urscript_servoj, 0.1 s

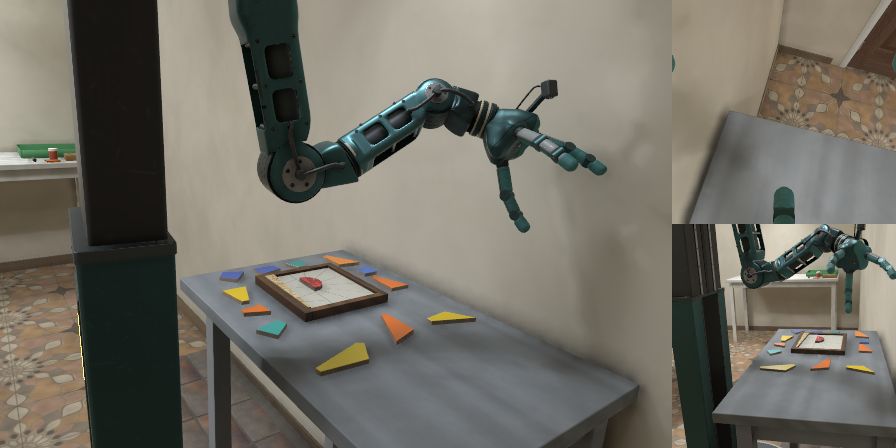R joints 7 3 119 -38 -54 160, 482 -220 1114, 19 -80 -57, -95 -2 -30, 148, tips 0 -84 153, 73 42 153, -73 42 153. Torso joints 823. Base. Camera -176 -701 1230, 47 84 -25, 88 -48 4
servoj([0.1278, 0.0459, 2.0729, -0.6555, -0.9503, 2.8009])
rq_move(0)
set_thumb([0.000, -0.084, 0.153])
set_index([0.073, 0.042, 0.153])
set_middle([-0.073, 0.042, 0.153])
set_torso([0.823])
set_base([0.000, 0.000, 0.0000])

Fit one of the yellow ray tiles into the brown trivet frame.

servoj([0.1302, 0.0379, 2.0741, -0.6384, -0.9367, 2.8020])
set_thumb([0.000, -0.082, 0.153])
set_index([0.070, 0.040, 0.153])
set_middle([-0.070, 0.040, 0.153])
